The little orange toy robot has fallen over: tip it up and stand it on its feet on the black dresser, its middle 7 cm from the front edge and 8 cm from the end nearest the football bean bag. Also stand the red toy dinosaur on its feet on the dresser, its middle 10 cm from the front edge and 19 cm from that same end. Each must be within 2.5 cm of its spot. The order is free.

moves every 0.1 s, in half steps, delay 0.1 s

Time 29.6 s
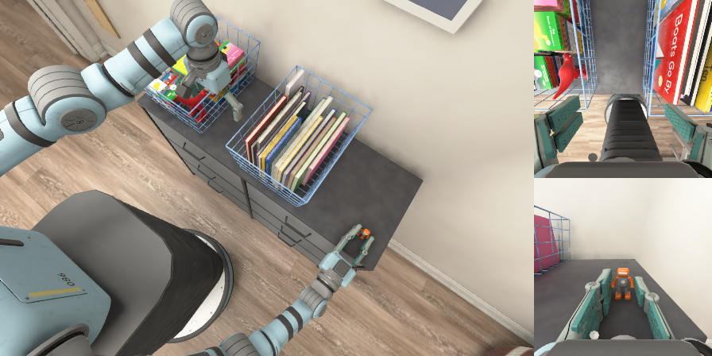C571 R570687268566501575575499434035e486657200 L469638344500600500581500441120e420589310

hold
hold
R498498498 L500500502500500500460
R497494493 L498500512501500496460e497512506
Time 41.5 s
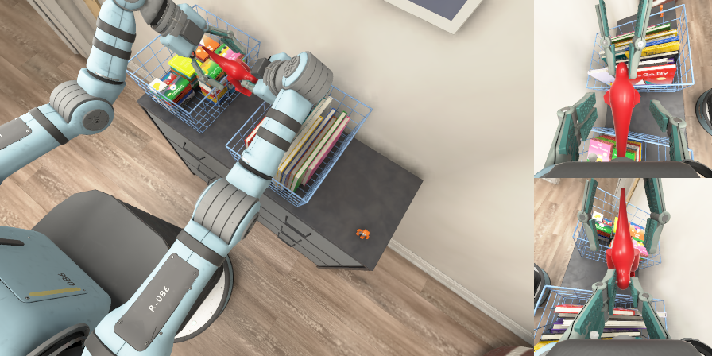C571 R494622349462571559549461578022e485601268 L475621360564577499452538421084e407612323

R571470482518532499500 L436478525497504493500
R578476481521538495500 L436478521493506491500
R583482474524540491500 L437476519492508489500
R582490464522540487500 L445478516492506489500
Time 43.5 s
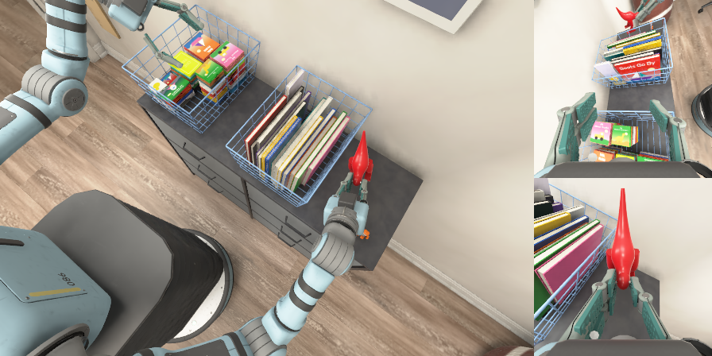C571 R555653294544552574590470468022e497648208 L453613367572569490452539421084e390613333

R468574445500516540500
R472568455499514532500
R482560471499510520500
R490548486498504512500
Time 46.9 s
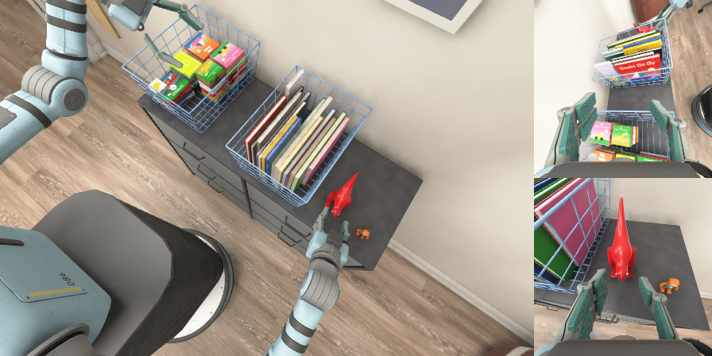C571 R546672275535564568589500454051e494647187 L453613367572569490452538421084e390613333

R476460458
R480470471
R488484486500498502500
R495494495
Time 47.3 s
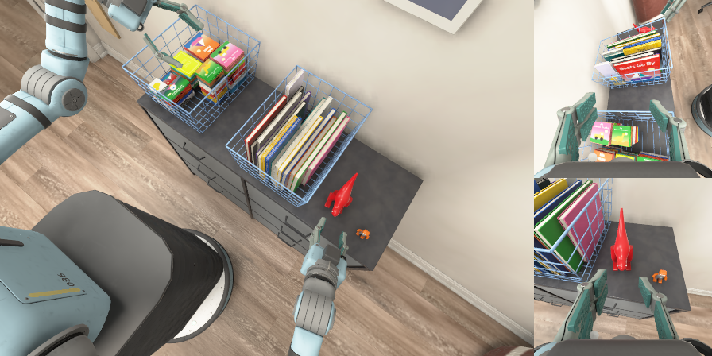C571 R542664267535564568589500455051e499634173 L453613367572569490452539421084e390613333

hold
hold
hold
hold
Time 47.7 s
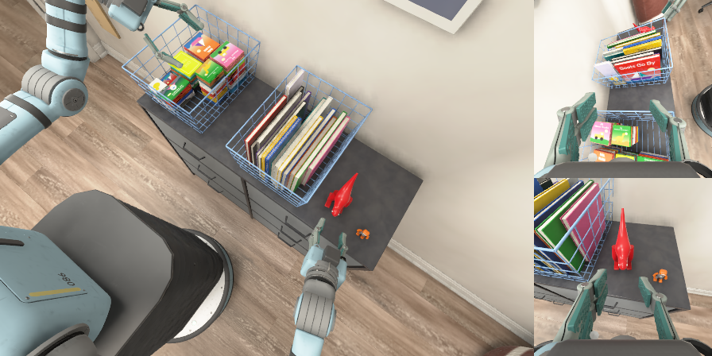C571 R541664267534564568589500455051e500632172 L453613367572569490452539421084e390613333

hold
hold
hold
hold
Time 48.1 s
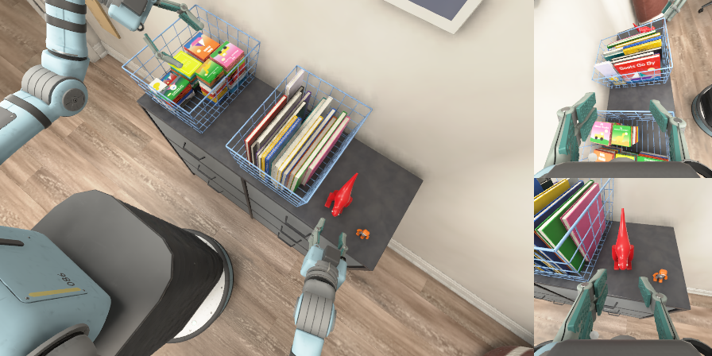C571 R541664267534564568589500455051e500632172 L453613367572569490452539421084e390613333

hold
hold
hold
hold
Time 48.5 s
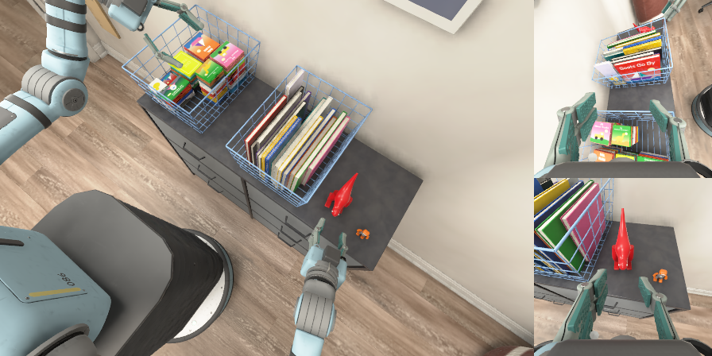C571 R541664267534564568589500455051e500632172 L453613367572569490452539421084e390613333

done
